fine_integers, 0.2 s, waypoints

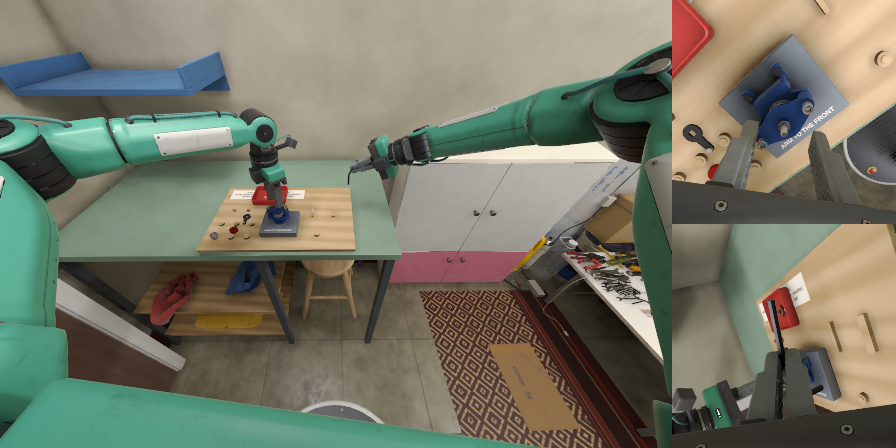R 761 20 178, 21 84 -50, -11 -48 -87, 4. L 644 249 125, 0 0 -100, -71 -71 0, 42. Camera 138 10 536, 71 8 -70, 11 -99 0
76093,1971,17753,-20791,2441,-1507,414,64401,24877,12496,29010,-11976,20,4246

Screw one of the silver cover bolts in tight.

76098,1962,17751,-20788,2441,-1507,1,64425,24527,12903,31098,-4190,17,4246
